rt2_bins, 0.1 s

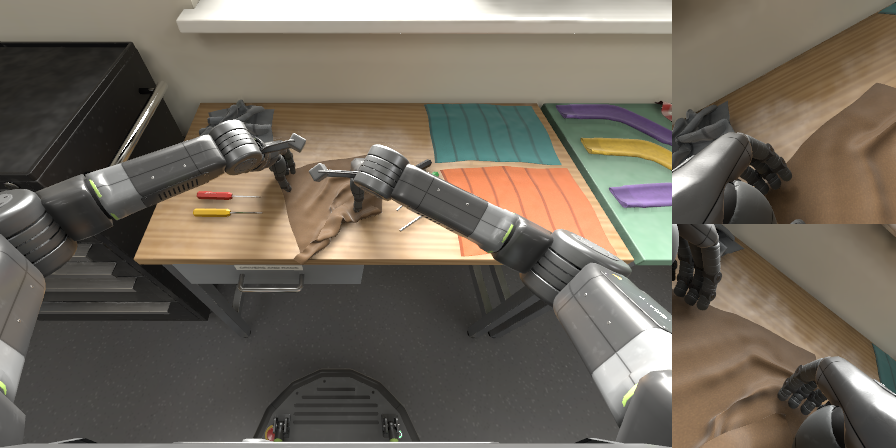R 546 -47 797, 3 5 -100, 100 -1 3, 52, tips 15 13 124, 21 80 125, 4 80 125, -13 80 122, -28 83 109. L 595 114 803, 0 -22 -98, -100 1 0, 40, tips 15 -19 124, 21 -74 125, 4 -74 125, -12 -75 122, -27 -77 109. Base. Head 0 52. Camera 101 1 1337, 56 0 -83, 0 -100 0

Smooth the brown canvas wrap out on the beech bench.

0 128 128 128 128 128 128 117 128 128 128 128 128 128 128 128 128 128 128 128 128 128 128 128 128 127 128 128 128 149 128 128 128 128 128 128 128 128 128 128 128 128 128 128 128 128 128 128 128 128
